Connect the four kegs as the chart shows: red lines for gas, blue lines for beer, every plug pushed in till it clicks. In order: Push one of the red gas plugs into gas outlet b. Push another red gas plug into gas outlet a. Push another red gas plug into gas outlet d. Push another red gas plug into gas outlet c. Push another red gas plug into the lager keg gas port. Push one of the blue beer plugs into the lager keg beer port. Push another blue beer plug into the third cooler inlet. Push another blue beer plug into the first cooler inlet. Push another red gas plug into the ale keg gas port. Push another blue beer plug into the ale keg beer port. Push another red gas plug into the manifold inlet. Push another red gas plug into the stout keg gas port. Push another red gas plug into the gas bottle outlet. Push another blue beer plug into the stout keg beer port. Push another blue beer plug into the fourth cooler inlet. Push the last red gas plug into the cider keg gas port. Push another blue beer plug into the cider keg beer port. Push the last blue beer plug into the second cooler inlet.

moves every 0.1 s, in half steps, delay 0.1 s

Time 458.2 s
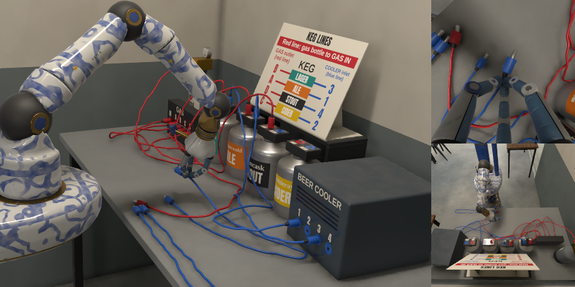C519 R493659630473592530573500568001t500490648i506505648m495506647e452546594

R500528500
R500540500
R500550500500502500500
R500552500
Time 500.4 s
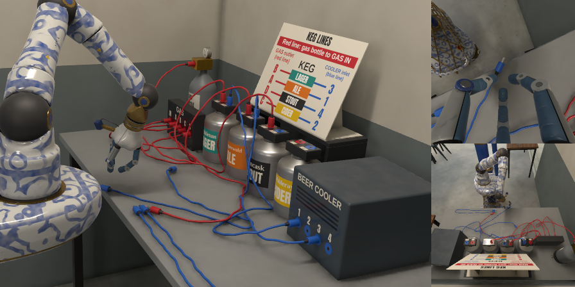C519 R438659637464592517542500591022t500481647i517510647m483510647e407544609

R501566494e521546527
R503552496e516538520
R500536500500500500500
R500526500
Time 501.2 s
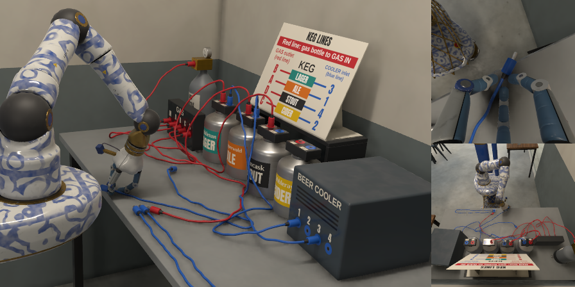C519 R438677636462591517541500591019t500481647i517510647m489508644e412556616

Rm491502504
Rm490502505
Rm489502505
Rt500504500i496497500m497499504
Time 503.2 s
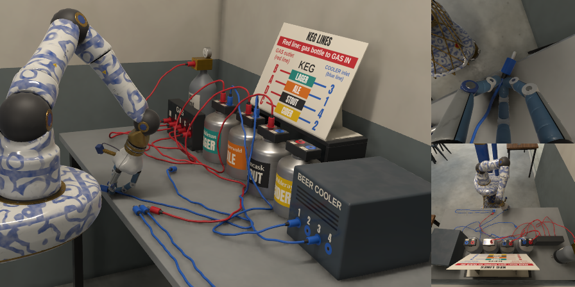C519 R438677635462591516540501591003t500487647i505505648m494505646e412556616

R499494504
R500476502
R502452498t500510496i490492493m508494495
R507436495t500508497i493494495m505496497e486458477
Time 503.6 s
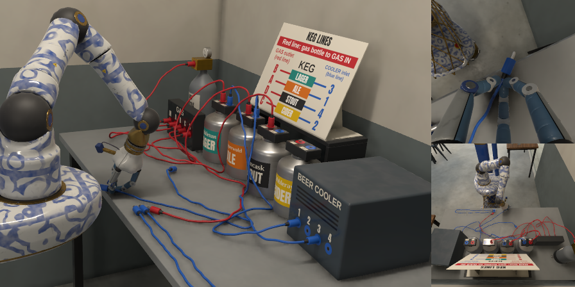C519 R438675636462591516540500591003t500487647i505505647m494505646e412554615

R511428494t500507498i494494496m504496498e485456473
R511436494t500508497i493493495m505495497e491462474
R509454496t500509496i491492494m507494496e496472481
R507474497t500510495i490492493m508493495
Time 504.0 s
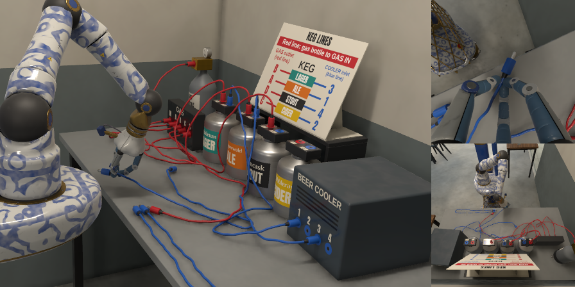C519 R440661635463591517541500591003t500487648i505505648m493506646e409545610

Rt500507496i494494495m505495497
R500498500t500507497i494494496m504496498
hold
Rt500507497
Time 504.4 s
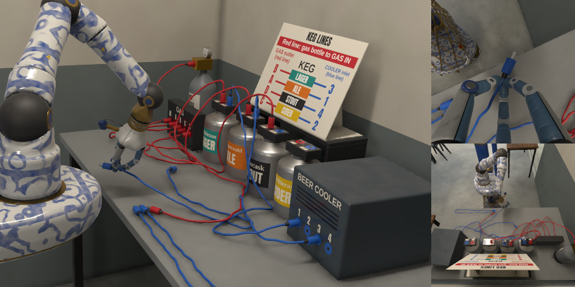C519 R441658634463591517541500591004t500487647i505505647m493506646e409543608

Rm504496497
R500494502
R496488507502500502500
R490474518503500507500
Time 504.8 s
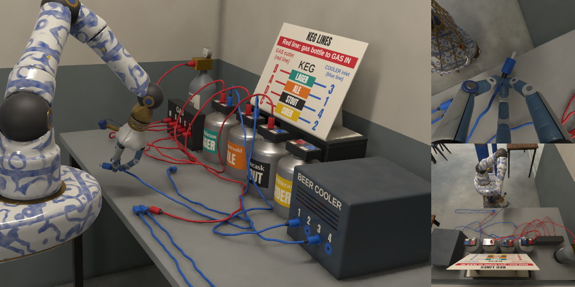C519 R441657634462591517541500591004t500487648i505505648m493506646e409543608

R484458529504500511500
R482440537505500513500
R482430537507500516500e500478482
R487422532507500516500e500476480
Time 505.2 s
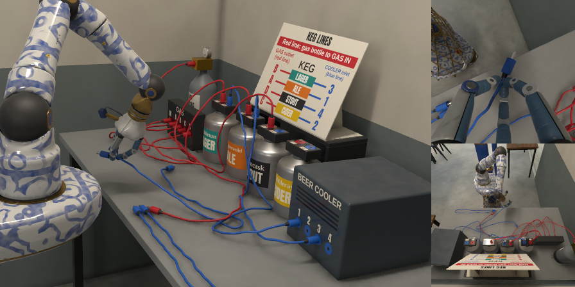C519 R438649640457588519541501591004t500487648i505505648m493506646e409539605

R494418521505498515500t500508497i493493495m505495497e505474475
R503414515505498513500t500509496i492493494m507494496e512472472
R514416513506498511500t500510496i491492494e515478476
R523416517504496511500t500510495i489491493m509493495
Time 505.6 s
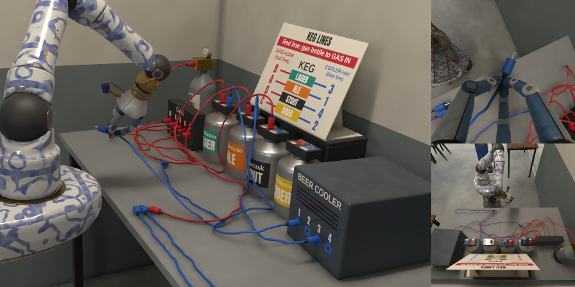C519 R436632645448582522540501592003t500487648i505505648m493506646e410533600

R529420518502494509500t500511495i488491492m510493494
R531428518503494507500t500512494m510492493
R527438516503496507500
R522454513501498504500
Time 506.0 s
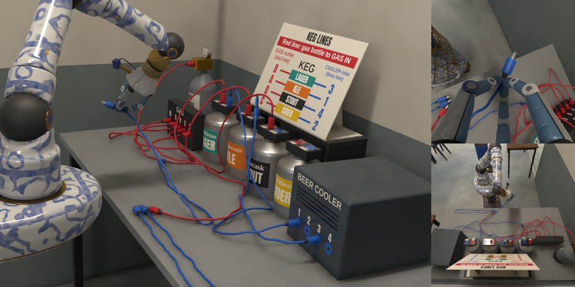C519 R441617649443579522537501593003t500487648i504505647m494505646e414531597

R517470507502498502500
R509484504e503506505
hold
hold
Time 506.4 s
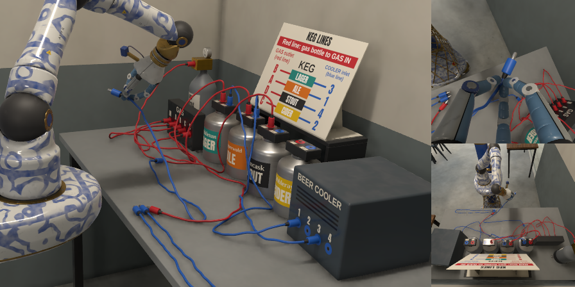C519 R445608651441578522536501593003t500487648i504505647m494505646e417531597

Rt500510495i490491493m508494495
Rt500508497i493493496m505496497
Rt500507497i494494496m504496498
hold
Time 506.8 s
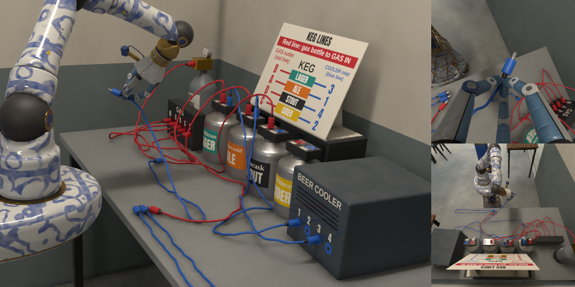C519 R445608651441577522536501593003t500487648i505505648m494505646e417532597

R500498500
hold
R502498498500498500500
R511494496498494498500
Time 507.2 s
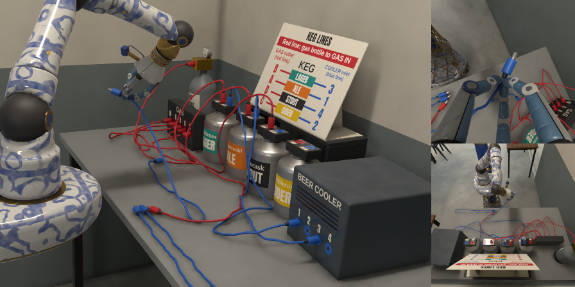C519 R445608651441577522536501593003t500487648i505505648m493506647e417532597

R526486491497488493500
R550476484496478487500
R570468475496470481500
R588464471495466474500m505495497
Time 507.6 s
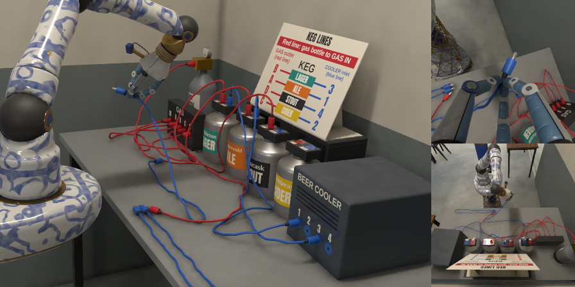C519 R450605649443580515527501596003t500487648i505505648m493506647e419533598

R594464470496464471500t500509496i492493495m506495496
R598466469498464467500t500510495i491492494m507494495
R600468469502466462500t500511495i490492493m509493494e520508500
R600472471504470458500i489491493m510493494e509500498
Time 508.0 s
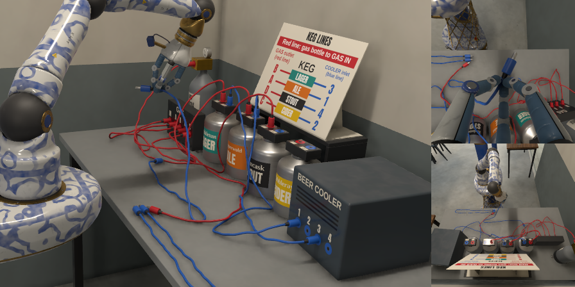C519 R468599643455589502505501600003t500487648i504505648m493505647e428536599

R599476475505474454500t500512494i488491491m511492493e501494494
R602484480508478451500e492488490
R604490482509484447500
R605496486511490443500
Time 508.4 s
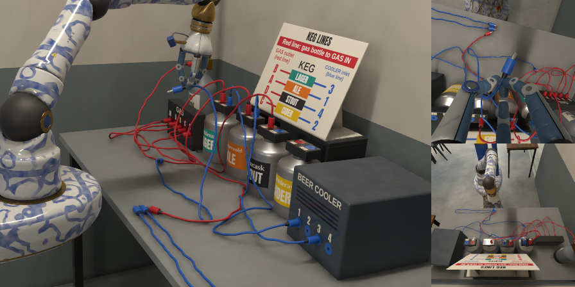C519 R492593637488599499482499598003t500487648i504505647m493505646e429536598

R606498493514492440500
R604500499517494436500
R605502505517496434500e461490502
R601504516517500434500e468504516
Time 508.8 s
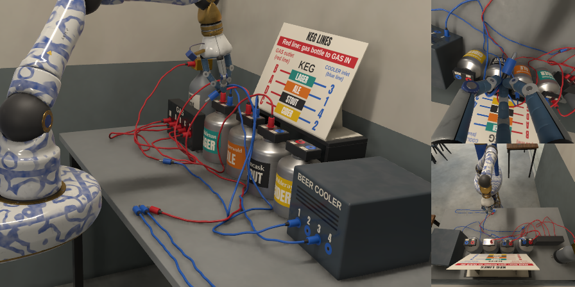C519 R516593635528596508475499597003t500487648i504505647m493505647e424532595

R599508526517504436500e480518527
R597512534517506436500e492534537
R594520537517506438500e503550546
R590534541516508440500
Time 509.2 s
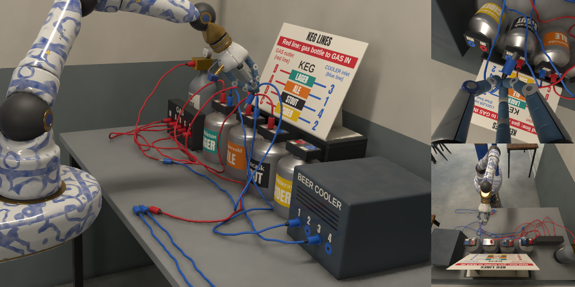C519 R535594639562577517475499597003t500487648i504505647m493505647e421536600

R578546536515508446500
R549556522511504464500
R521558508506502483500
R504546499
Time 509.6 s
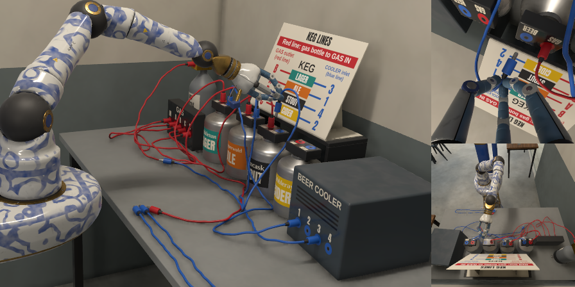C519 R554602648587545520478498598003t500487648i504505647m493505647e426550610

R500530502
R498514500t500511495i490491493m509494494
Rt500508497i493493496m506496497
R500500500t500507497i495494497m505496497
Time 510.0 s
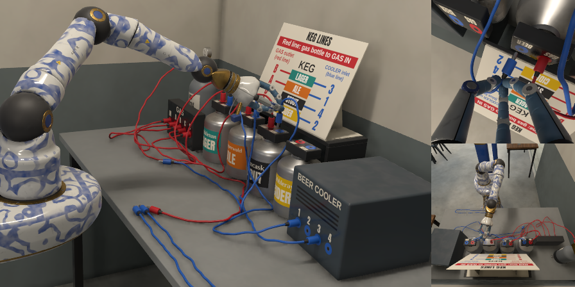C519 R555609648588542520479498598003t500487648i504505647m493505647e427553612

R500500500
Ri494494496
hold
R501502504500500498500
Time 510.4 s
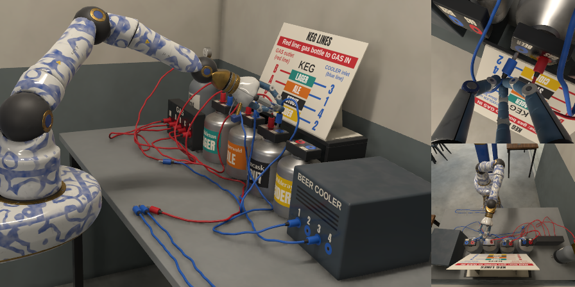C519 R555609648588542520479498598003t500486648i504505647m493505647e427553612

R504504509498500498500
R507506514497500495500
R507508514497500493500
R504506511
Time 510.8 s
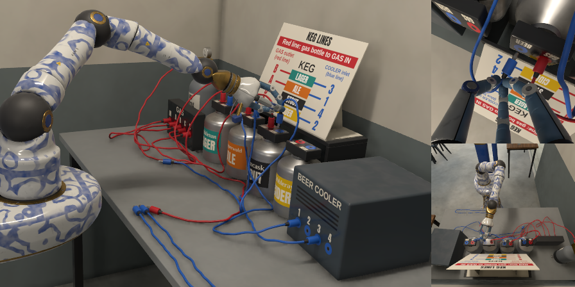C519 R556610649589541520479499598003t500486648i504505647m493505647e427556614

R501506504
hold
R502502500
hold
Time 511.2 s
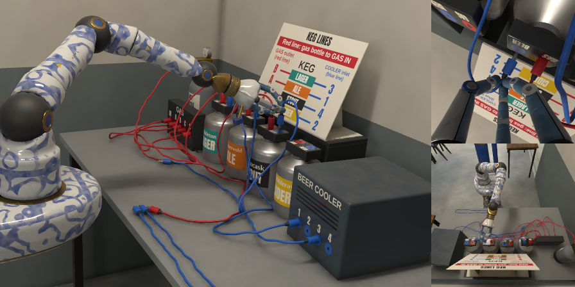C519 R556611651590539519479500598003t500486648i504505647m493505647e427559615

hold
hold
R498502498499500496500
R496506497497500493500
R498510500497500495500
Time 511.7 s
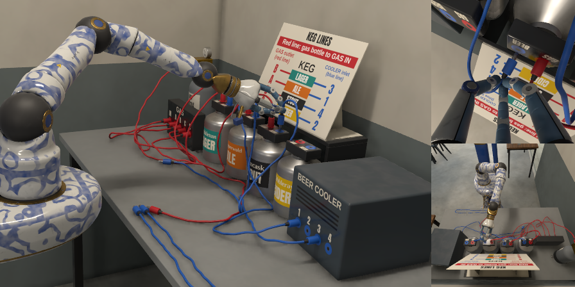C519 R557611651590539519479500598003t500486648i504505647m493505647e427560616

R500510500
R500512500
R500510498
hold
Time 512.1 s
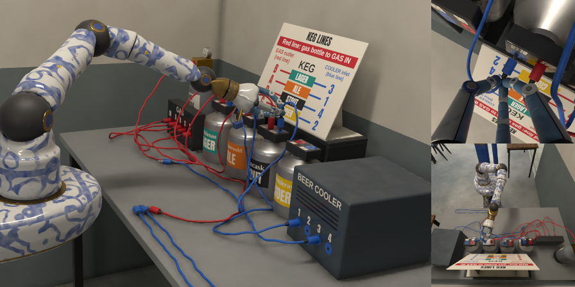C519 R556614651591537519479503598003t500486648i504505647m493505647e426562617

R500502500t500508496
Rt500509496i492493495m507495496
R500502500t500510495i491493494m508495495
Rt500512494i490492493m510494494
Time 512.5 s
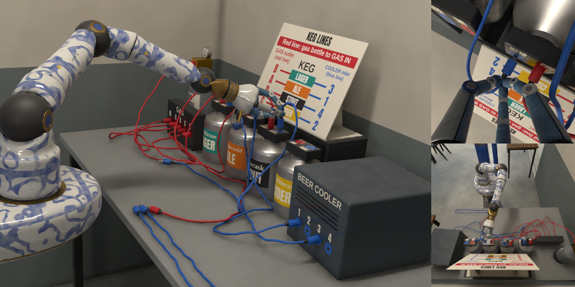C519 R556614651591537519479503598003t500486648i504505647m493505647e426562617

R500504498i489491492m511493493
R500508498t500513494i488491492
R500510498
R500512500
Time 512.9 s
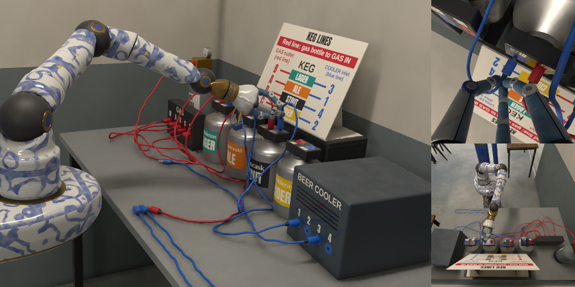C519 R556614651591536519479502598003t500487648i504505647m493505647e426562617

R500514500
R500512500m511493493
R500512500
R502514500
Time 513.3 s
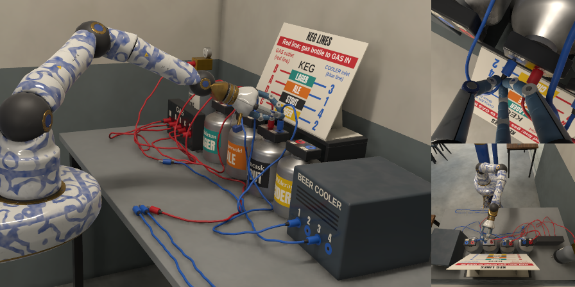C519 R556616651591536519479502598002t500487648i504505647m493505646e426563617

R502516500
R500518500t500512494i489491492
R500520500t500509496i493493495m507496496
R502520500
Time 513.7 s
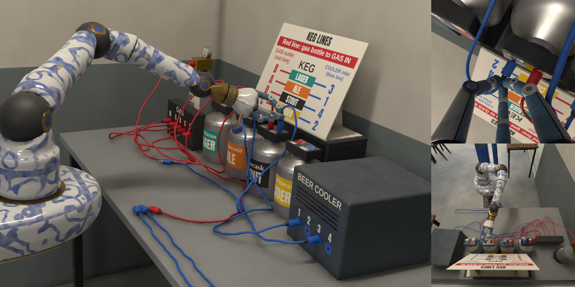C519 R556616651591536519479502598002t500487648i503505647m493504646e427563617

R502522500i493492495m509495496
R502522500t500510495i493491494m511495494
R502520500t500511495i493491495m514495493
R502520500t500509496i497493497m512497494
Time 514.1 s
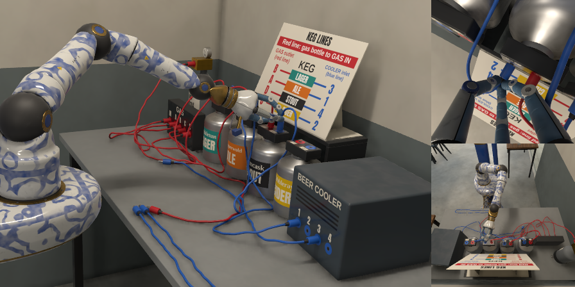C519 R556618651591536519479502598004t500487648i500505645m488503648e427564617

R502522500
R502524500
hold
hold
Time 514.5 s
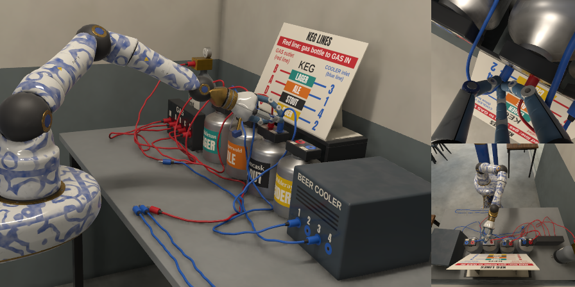C519 R556619651592535519479503598006t500488647i498506645m486504648e427565618

hold
hold
Rm514496494
R502510500
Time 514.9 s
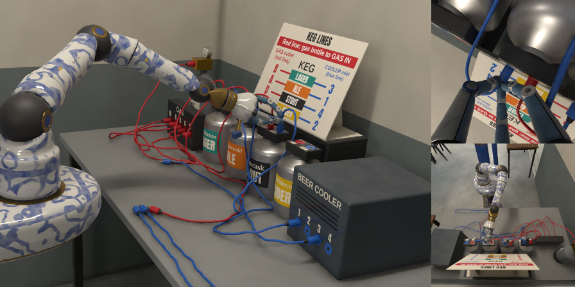C519 R556620651592535519479503598006t500488647i498506645m486504648e427565618

R502506500
R502500500
R504494501
R504492501
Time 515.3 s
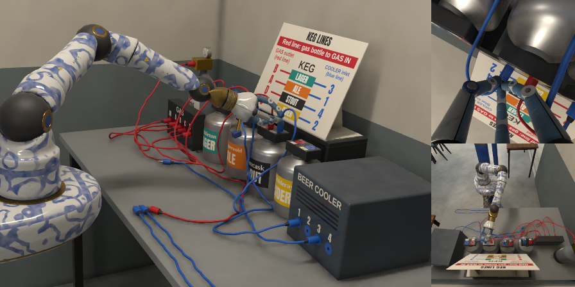C519 R556620651591536519479503598005t500488647i499506645m487504648e427565618

hold
hold
hold
hold
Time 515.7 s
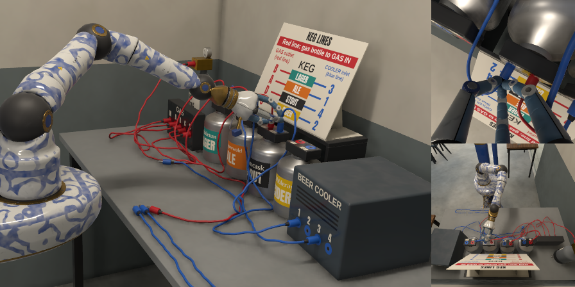C519 R556619651591537519479503598004t500489647i501506646m488504648e427564617

Rt500507496i496494496
Rt500503498i501497498m507498496
Rt500497499i509502500m500502498
Rt500493500i514504501m495504499
Rt500492500i515504501m494504499
R500500498i515503502
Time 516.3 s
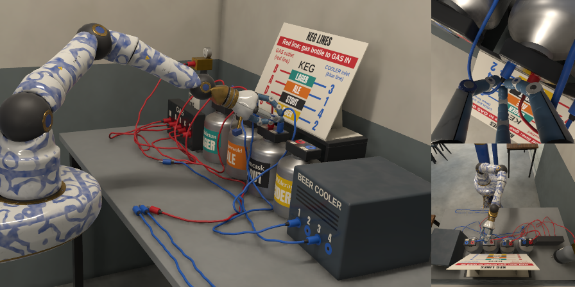C519 R556618651591537519479503598012t500484647i507509645m487507647e427564617

Rt500498500i513502502m498502500
Ri510500502
R498498500i506499501
R490494498i503499500
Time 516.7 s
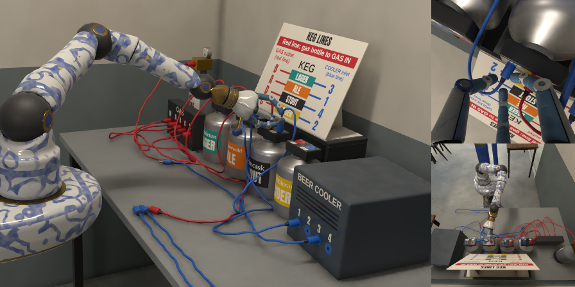C519 R556619651591537519479503598026t500480647i521512647m484510647e427564617

R478486496i499499500
R461474492i495499500
R447464489i494499500
R437456487
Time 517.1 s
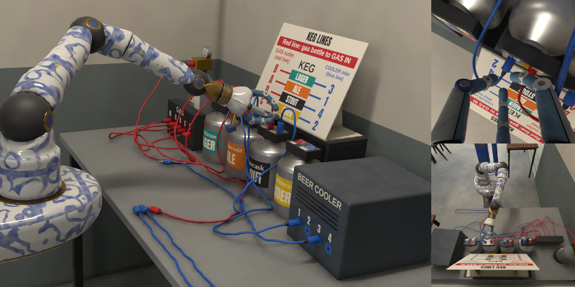C519 R550615650591537519479502598025t500480647i520510647m484510647e423560617

R433456487
R442460486
R451468488
R467478493
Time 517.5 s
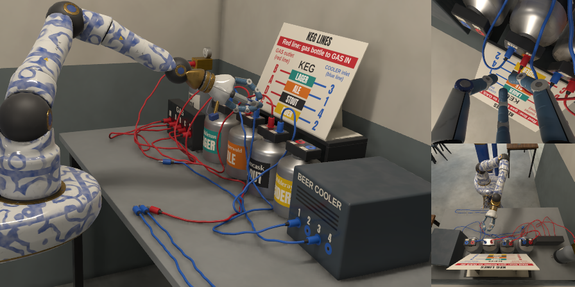C519 R539607647591537519478502598023t500480647i517510647m484510647e410551614

R480486496
R492494498
hold
hold
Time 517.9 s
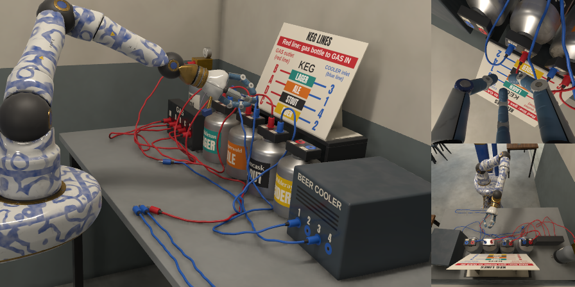C519 R534603646591537519479502598023t500480647i517509647m484510647e405549613

hold
R493508505505500505500
R484520511512502513500
R470536518523506527500
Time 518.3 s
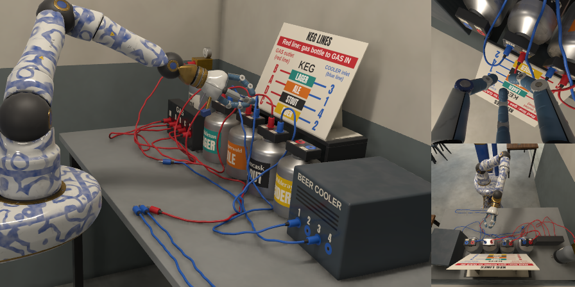C519 R533605647590538520479500598023t500480647i517509647m484510647e404549612

R458548526534510542500
R456552528540514553500
R456552528543518560500e530476482
R458550528542524564500e530492494
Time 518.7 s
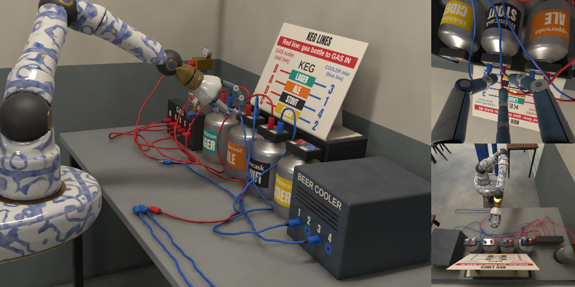C519 R525614651580556523489475596023t500480647i517509647m484510647e407544609

R460546529538526565500e535502499
R464546525534530566500e540510504
R467546524529532567500
R464546525523536568500
